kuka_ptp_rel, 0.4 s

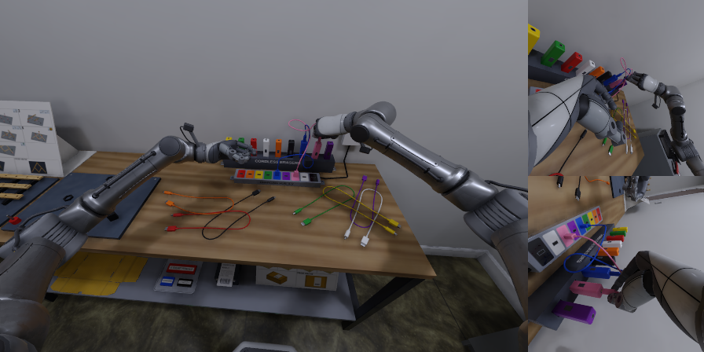R joints 57 48 -44 95 68 -45 -53, 810 -164 166, 73 0 -68, 3 100 4, 0, tips 17 40 133, 17 61 135, 7 48 68, -11 46 60. L joints 38 49 -29 108 108 -43 59, 623 79 194, -36 -93 -7, -91 33 27, 15, tips 16 -29 122, 18 -73 123, 7 -47 80, -11 -43 71. Torso joints 652. Base. Head 4 42. Camera 136 7 557, 74 5 -67, 7 -100 0

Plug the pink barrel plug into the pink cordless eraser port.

R: PTP_REL {A1 -0.03, A2 0.32, A3 0.15, A4 0.70, A5 -0.25, A6 -0.20, A7 0.51}
R: SET_thumb({thumb_x -1.9, thumb_y 0.6, thumb_z -0.2})
R: SET_index({index_x 0.4, index_y -0.8, index_z -1.0})
L: PTP_REL {A1 -0.15, A2 0.26, A3 0.06, A4 0.54, A5 -0.13, A6 0.22, A7 0.26}
L: GRIP(14.3)
